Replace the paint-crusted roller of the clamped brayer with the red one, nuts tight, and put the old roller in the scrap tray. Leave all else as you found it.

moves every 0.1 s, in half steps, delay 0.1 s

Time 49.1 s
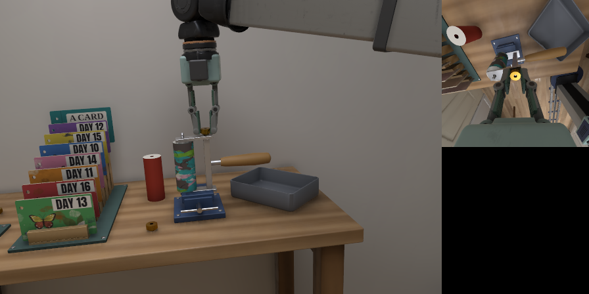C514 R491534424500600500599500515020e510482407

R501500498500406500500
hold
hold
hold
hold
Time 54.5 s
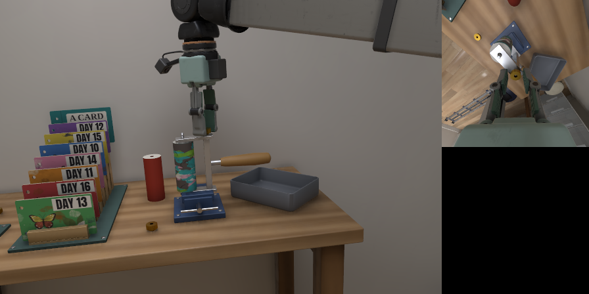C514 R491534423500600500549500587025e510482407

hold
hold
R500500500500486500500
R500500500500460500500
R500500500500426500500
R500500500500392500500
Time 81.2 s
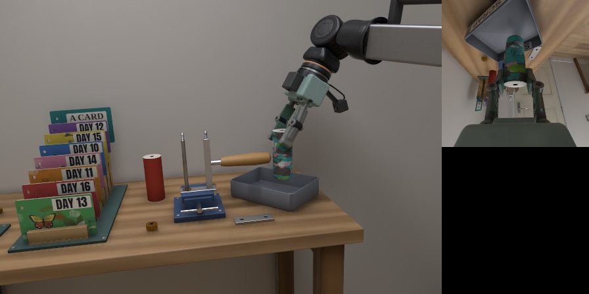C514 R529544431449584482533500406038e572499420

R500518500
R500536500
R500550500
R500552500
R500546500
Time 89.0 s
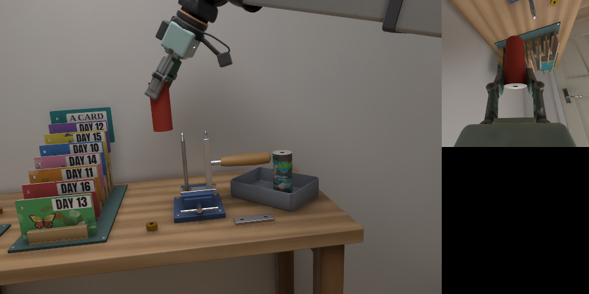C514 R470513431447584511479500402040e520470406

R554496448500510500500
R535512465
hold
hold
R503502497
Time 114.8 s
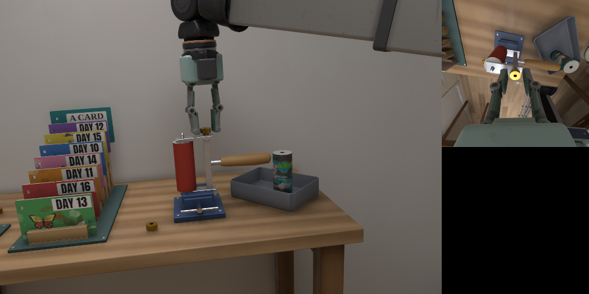C514 R491534423500600500588500547030e509482407

hold
hold
hold
hold
hold
R500500500500500500470
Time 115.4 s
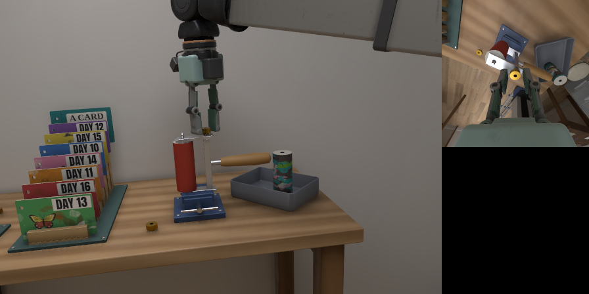C514 R491534423500600500579500561030e509482407

hold
hold
hold
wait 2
R500500500500504500500
R500500500500526500500
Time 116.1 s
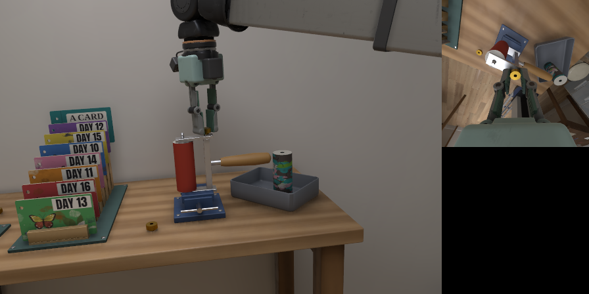C514 R491534423500600500579500561020e509482407

R500500500500556500500
R500500500500592500500
R500500500500622500500
R500500500500640500500
R500500500500650500500
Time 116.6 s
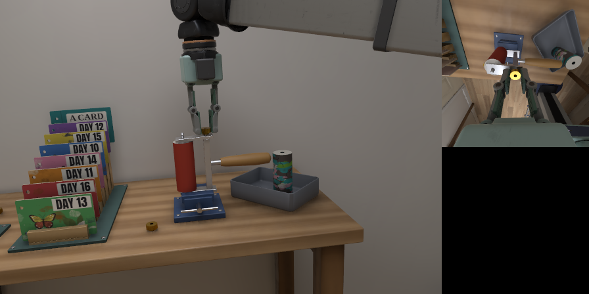C514 R491534423500600500600500506020e509482407

R500500500500652500500
R502500501500654500500
R502500501500654500500
R502500501500654500500
R502500501500654500500
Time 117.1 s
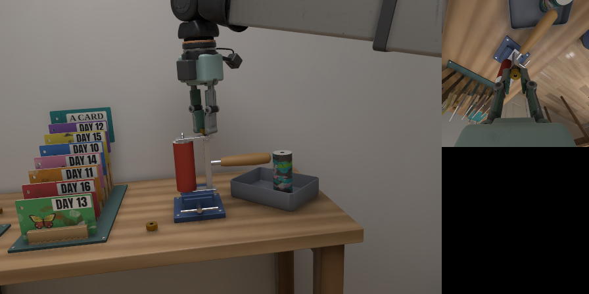C514 R491534423500600500557500418020e509482408

R502500501500654500500
R502500501500654500500
R502500501501654498500
R502500501501654498500
R500500500501654498500
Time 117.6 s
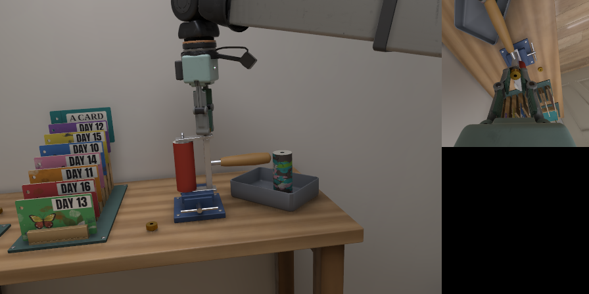C514 R491534424500600500458500409020e509482408

R500500500500656500500
R500500500500656500500
R500500500500654500500
R500500500500654500500
R500500500500654500500
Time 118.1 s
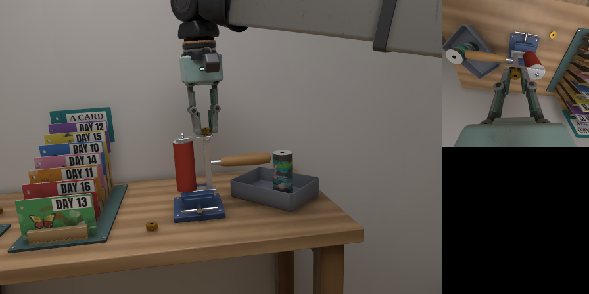C514 R491534424500600500400500491020e509482408

R500500500500654500500
R500500500500654500500
R500500500500654500500
R500500500500654500500
R500500500500654500500
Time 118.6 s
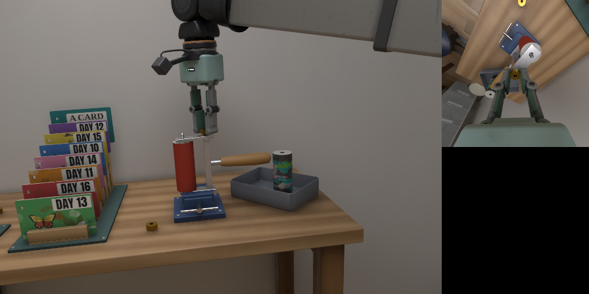C514 R491534424500600500441500581020e510482408

R500500500500654500500
R498500499500652500500
R498500499500636500500
R498500499500612500500
R500500500500574500500
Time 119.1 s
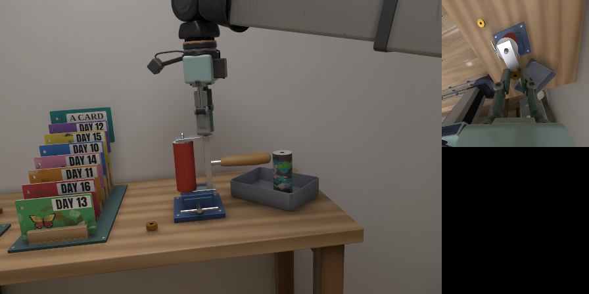C514 R491534424500600500533500594020e510482407

hold
hold
hold
hold
hold
R499500502500500500510
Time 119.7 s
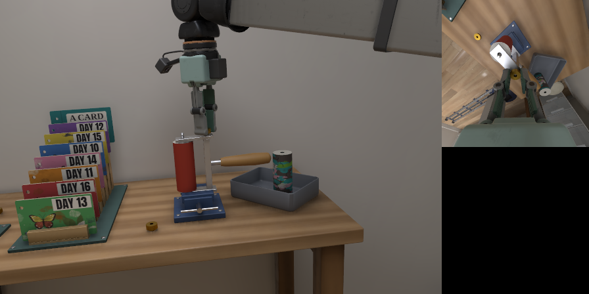C514 R491534424500600500549500587020e510482407

hold
hold
R500500500
R501500498500496500500
R501500498500474500500
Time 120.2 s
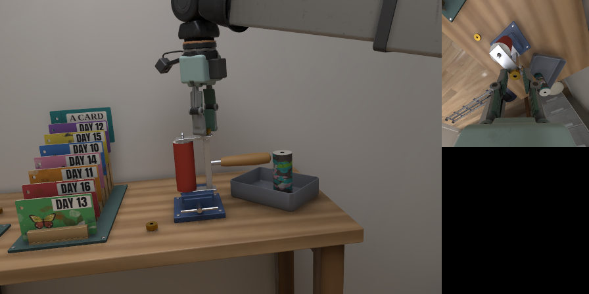C514 R491534424500600500548500588030e510482408

R500500500500444500500
R500500500500408500500
R500500500500378500500
R500500500500360500500
R500500500500352500500
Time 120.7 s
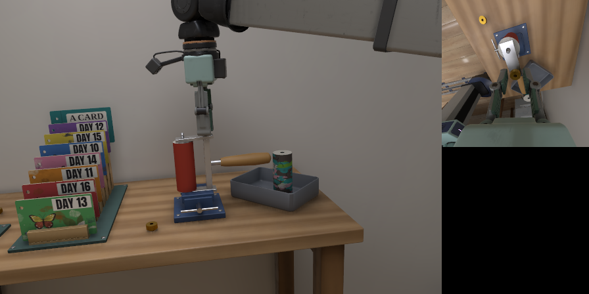C514 R491534424500600500501500600030e510482408

R500500500500348500500
R500500500500346500500
R500500500500346500500
R500500500500346500500
R500500500500346500500
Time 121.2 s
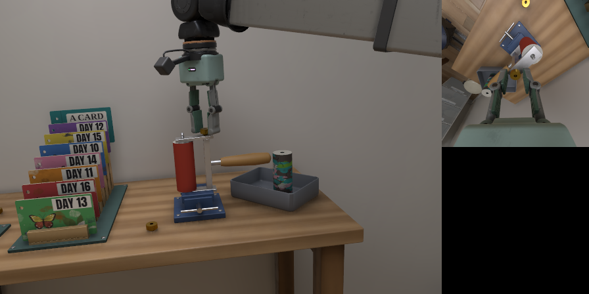C514 R491534424500600500410500544030e510482407

R500500500500346500500
R500500500500346500500
R500500500500346500500
R500500500500346500500
R500500500500346500500
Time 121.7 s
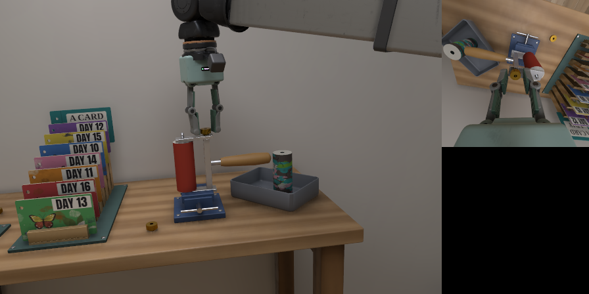C514 R491534424500600500417500444030e510482408

R500500500500346500500
R500500500500346500500
R500500500500346500500
R500500500500346500500
R500500500500346500500
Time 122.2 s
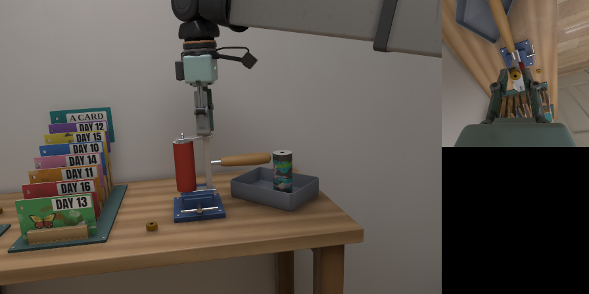C514 R491534424500600500506500400030e510482408

R500500500500346500500
R500500500500346500500
R500500500500346500500
R500500500500344500500
R500498500500344500500
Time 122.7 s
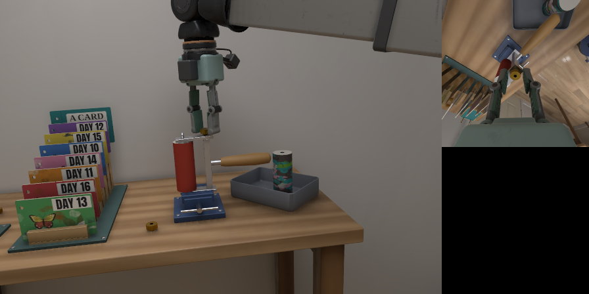C514 R491534424500600500589500454030e509482408

R500498500500346500500
R500500500500350500500
R500500500500366500500
R500500500500390500500
R500500500500426500500
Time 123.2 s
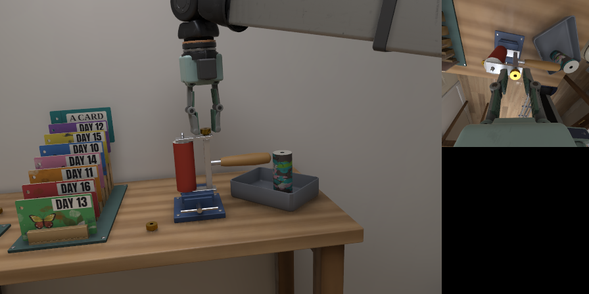C514 R491534424500600500588500547030e509482407

hold
hold
hold
hold
hold
R500500500500500500470
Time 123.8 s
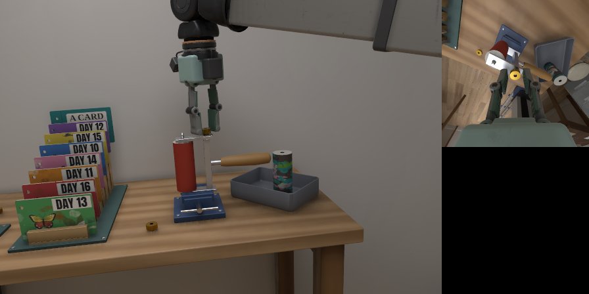C514 R491534424500600500579500561030e509482407

hold
hold
hold
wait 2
R500500500500504500500
R500500500500526500500
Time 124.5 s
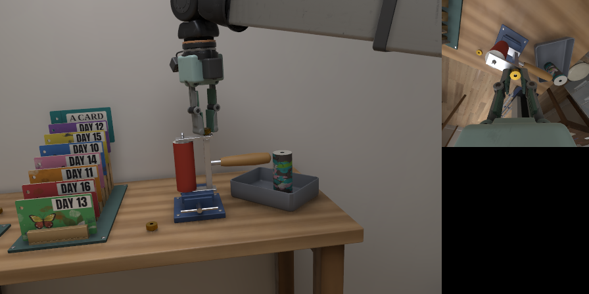C514 R491534424500600500579500561020e509482407

R500500500500556500500
R500500500500592500500
R500500500500622500500
R500500500500640500500
R500500500500650500500
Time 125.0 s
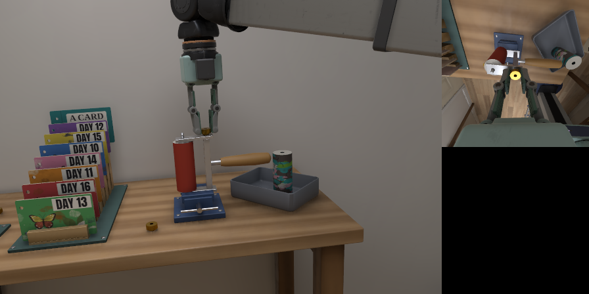C514 R491534424500600500600500506020e509482408

R500500500500652500500
R500500500500654500500
R500500500500654500500
R500500500500654500500
R500500500500654500500
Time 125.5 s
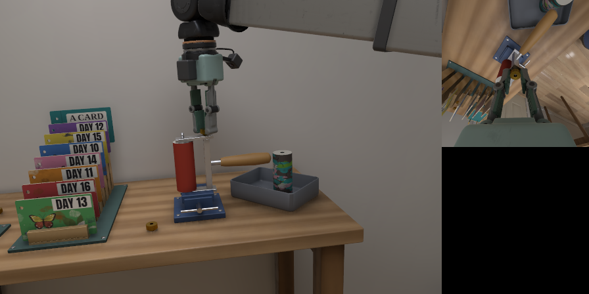C514 R491534424500600500557500418020e510482408

R500500500500654500500
R500500500500654500500
R500500500500654500500
R500500500500654500500
R500500500501654498500
